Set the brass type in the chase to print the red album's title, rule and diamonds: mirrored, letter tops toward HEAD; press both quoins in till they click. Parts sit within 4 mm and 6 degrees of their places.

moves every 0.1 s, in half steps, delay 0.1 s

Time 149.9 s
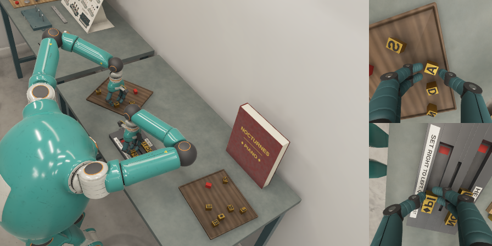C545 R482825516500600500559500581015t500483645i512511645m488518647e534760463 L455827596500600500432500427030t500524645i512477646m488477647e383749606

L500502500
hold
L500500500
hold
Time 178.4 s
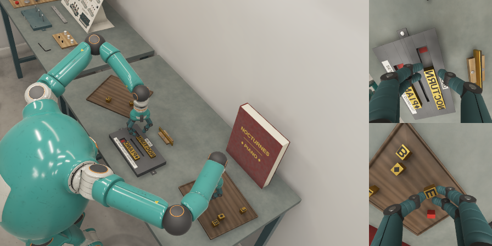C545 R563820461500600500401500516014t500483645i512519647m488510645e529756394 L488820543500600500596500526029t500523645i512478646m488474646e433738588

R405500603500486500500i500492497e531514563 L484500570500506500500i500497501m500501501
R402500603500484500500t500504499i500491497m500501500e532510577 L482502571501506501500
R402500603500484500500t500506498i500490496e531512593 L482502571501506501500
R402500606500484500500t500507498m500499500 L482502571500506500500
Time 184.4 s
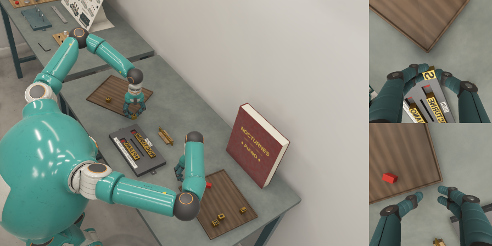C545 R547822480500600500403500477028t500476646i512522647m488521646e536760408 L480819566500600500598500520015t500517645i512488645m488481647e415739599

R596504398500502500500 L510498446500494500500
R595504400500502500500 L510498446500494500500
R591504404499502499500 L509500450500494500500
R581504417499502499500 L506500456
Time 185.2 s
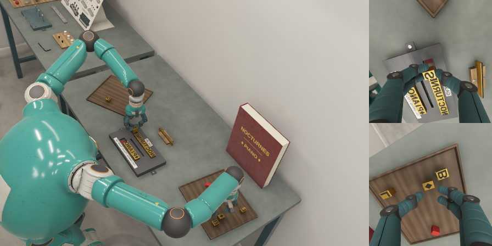C545 R580823445500600500402500479028t500476646i512522647m488521646e528758392 L483820548500600500597500526015t500517645i512488645m488481647e427738592

hold
L500502500
hold
R500500500
hold
R500502500500502500500 L500502500
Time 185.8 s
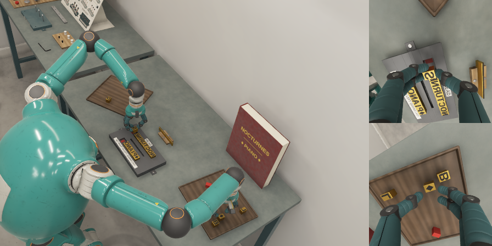C545 R580824445500600500402500479028t500476646i512522647m488521646e528758392 L483820548500600500596500527015t500517645i512488645m488481647e427738592

R500506503500504500500 L501508499e505496494
R500510503e500498503 L501516499500502500500
R500514500500502500500e502494504 L503518500
R500514500e501500501 L501516499
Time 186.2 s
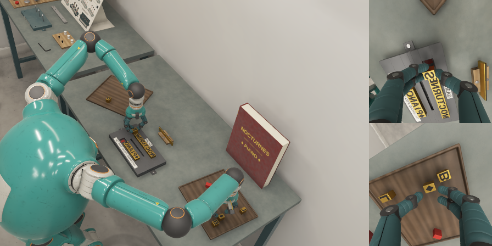C545 R580826445500600499402500481028t500476646i512522647m488521646e528758393 L483823548500600500597500526015t500517645i512488645m488481647e428738592

R500514500 L503514497
R500512500 L503510497
R500508500 L501508496
L500506497
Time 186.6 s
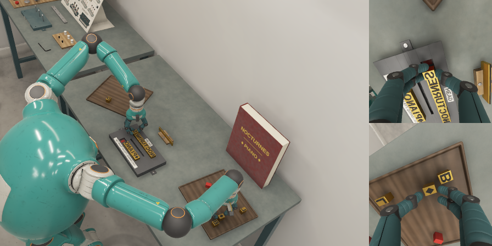C545 R580828445500600500402500481028t500476646i512522647m488521646e528759393 L484825547500600500597500526015t500517645i512488645m488481647e430739591

hold
L500502500
hold
hold
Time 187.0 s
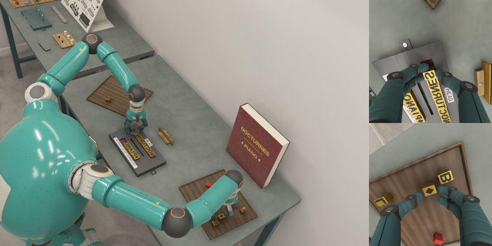C545 R580828445500600500402500481028t500476646i512522647m488521646e528759393 L484826547500600500597500526015t500517645i512488645m488482647e430740591

Rt500506500i500495500m500496500 Lt500496499m500506498
Lt500499500m500501500
Rt500506500i500495500m500496500 Lt500501500i500499500m500499500
Rt500502499i500499500m500499500 Lt500502500i500497500m500497500
Rt500504498i500497499m500498500 Lt500504500i500495500m500496500
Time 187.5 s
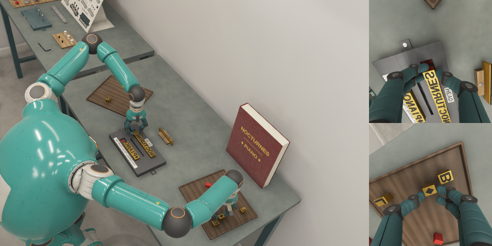C545 R580828445500600500402500481020t500481646i512519647m488518646e528759393 L484826547500600500597500526016t500518645i512488645m488481647e430740591

Rt500507497i500494498m500496499 Lt500505500i500492501m500495500
Rt500508497i500493497m500495498 Lt500506500i500492501m500494500
Rt500508497i500491497m500495498 L500502500t500506500i500493501
Lt500505501m500496501
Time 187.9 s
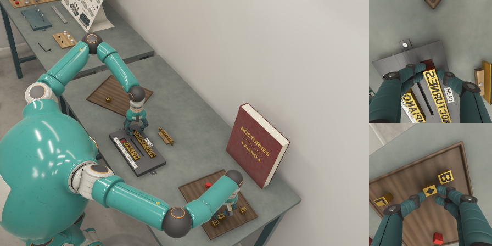C545 R580829445500600500402500481017t500483645i512519647m488515646e528759393 L484826547500600500597500526026t500522645i512482645m488477646e430740591

R500500500t500507498 Lt500504501i500497501m500497501
R500494500 L500498500t500501501i500499501m500498501
R500478500 L500486500t500497499i500502500m500502500
R497464503 L500476503t500492498i500505499m500506499
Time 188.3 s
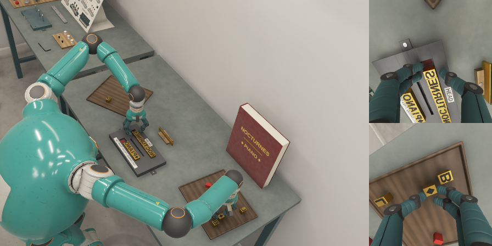C545 R580828445500600499402500481015t500484645i512519647m488512644e528759393 L484826547500600500597500526034t500526646i512477646m488475647e430740591

R490458507 L500472506500502500500t500499500i500499500m500502500
R475466520 L498478517500508500500
R445482544 L497488538500516500500t500503501
R418494566500498500500 L495496558499524501500
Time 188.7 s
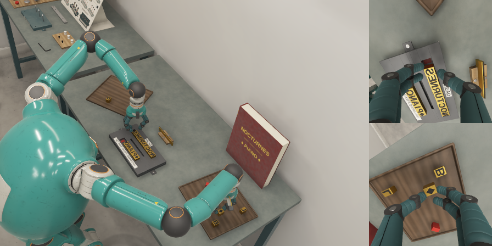C545 R577820448500600500402500481015t500484645i512520647m488512644e527757392 L484820549500600500597500523028t500523645i512478646m488478646e427738592

R400498582 L491500571500530500500
R392500591501498501500e515500528 L491502577500532500500
R388500592501496501500 L492502578500534500500
R389500591 L492502578500534500500
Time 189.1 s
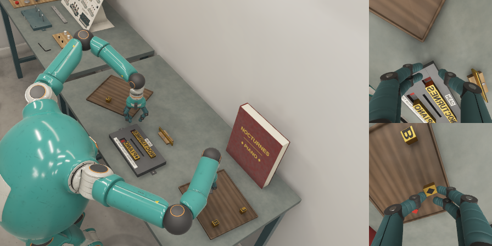C545 R556820465501600500402500480015t500484645i512520647m488512644e529756395 L482820563500600500600500502030t500524645i512477646m488477647e419741597

R388500592499498501500 L492502578500534500500
R388500592500498500500 L492502575500534500500
R388500592501498501500e531514601 L491504577500534500500e475504512
R389500591501498501500e524510614 L492504578501534499500e476506511
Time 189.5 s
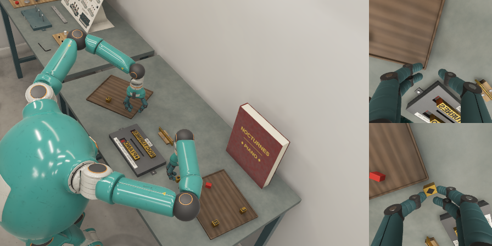C545 R531820485501600500403501477015t500484645i512520647m488512644e536760411 L481820580500600499597500476030t500524645i512477646m488477647e411744602

R388500592e515510630 L492502578501534499500
R388500592501498501500 L491504577500534500500
R388498592501496501500 L492506578500534500500
R389500591 L492506578501532501500
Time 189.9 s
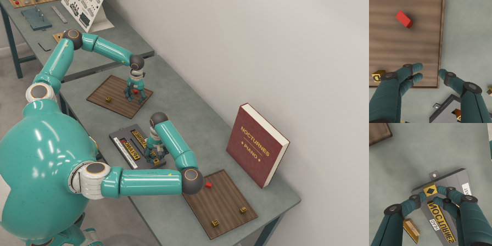C545 R506820506501600500403501476015t500484645i512520647m488512644e540763439 L479821598500600499588500452030t500524645i512477646m488477647e406746604

R388500592500498500500t500506498i500489496 L492504578500534500500
R393500586500498500500e450498629 L492506572501532499500
R406500576501498501500e446494606 L492506564501528499500
R428500559501498501500 L496504548500522500500
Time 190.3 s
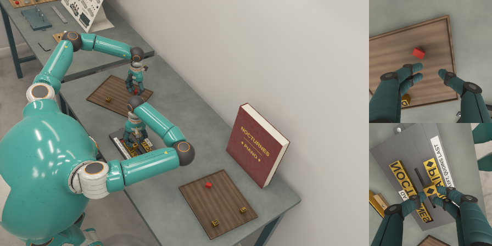C545 R482820525501600500403501474015t500484645i512519647m488512644e531764470 L477823615500600499573500432030t500524645i512477646m488477647e404750605

R456500535 L498502528500514500500
R479500516 L500502514503508500500
R493502504 L500502506
R499504501 L500504500500500500500
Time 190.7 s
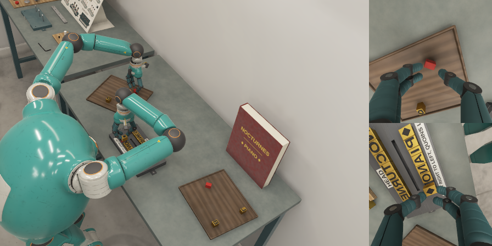C545 R471820534500600500404500473015t500484645i512519647m488512644e524764482 L476823623500600500564500424030t500524645i512477646m488477647e405751605

R500502500
hold
hold
R503508500500498500500
